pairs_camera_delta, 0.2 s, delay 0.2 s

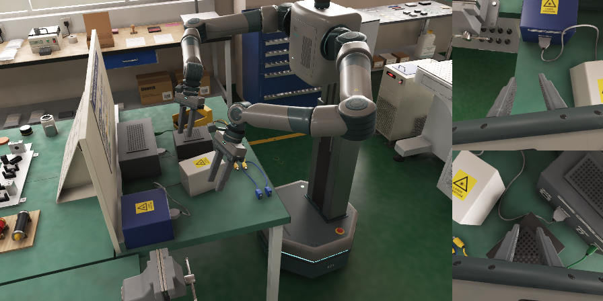R -177 -77 1549, -17 93 32, -79 -33 51, 37. L -36 109 1226, -33 87 36, -50 -48 72, 49. Base. Camera 968, -4 -82 -58

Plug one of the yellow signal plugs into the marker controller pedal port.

R: position x=+84 y=+6 z=-8 rotation rx=-1.0 ry=-15.6 rz=-11.6 grip=-4 | L: position x=+0 y=+0 z=+0 | base forward=+0 left=+0 turn_left=+0.0
